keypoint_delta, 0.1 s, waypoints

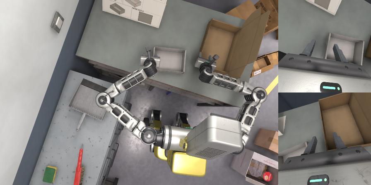R 422 1108 313, 24 66 72, 95 -1 -31, 54. L 78 1091 312, 6 80 59, 100 0 -9, 60. Base. Camera 1256, 1 100 7, 100 -1 0

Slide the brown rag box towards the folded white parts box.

R518475423496501500505500497 L500500500500500500500499500 B500500500
